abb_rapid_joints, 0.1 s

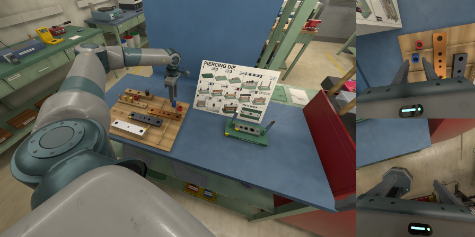R joints 67 54 -49 133 -85 115 -104, 439 -282 233, 0 0 -100, 0 -100 0, 128. L joints 83 67 -95 89 -93 79 -44, 588 522 82, 0 0 -100, -92 -38 0, 45. Torso joints 740. Base. Head 42 48. Camera 113 53 643, 49 44 -75, 67 -74 0
T_ROB_R: MoveAbsJ [66.9,53.6,-49.0,133.4,-84.9,115.1,-103.9], vmax, fine, tool0;
T_ROB_R: g_MoveTo 128.0;
T_ROB_L: MoveAbsJ [83.1,66.7,-94.6,89.3,-92.7,79.0,-44.5], vmax, fine, tool0;
T_ROB_L: g_MoveTo 44.5;
Set_torso [739.9];
Set_base [0.0,0.0,0.0];
Set_head [42.1,48.4];

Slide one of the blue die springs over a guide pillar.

T_ROB_L: MoveAbsJ [82.8,66.6,-94.6,89.2,-92.8,78.7,-44.4], vmax, fine, tool0;
